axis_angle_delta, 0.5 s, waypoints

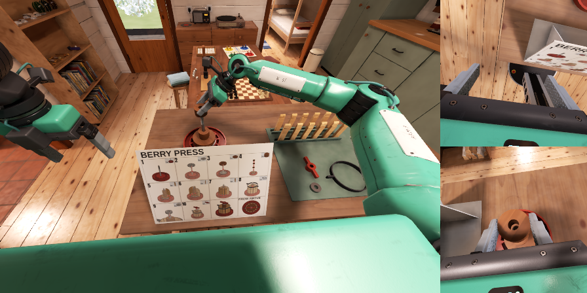R 617 37 251, -3 70 -71, 100 5 1, 51. L 349 299 336, 0 0 -100, 1 -100 0, 110. Base. Camera 130 -4 617, 61 -5 -79, -8 -100 0

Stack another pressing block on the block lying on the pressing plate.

right position: 0.0 0.0 -3.9; gripper: 4.1
left position: 0.0 0.0 0.0
base: 0.0 0.0 0.0
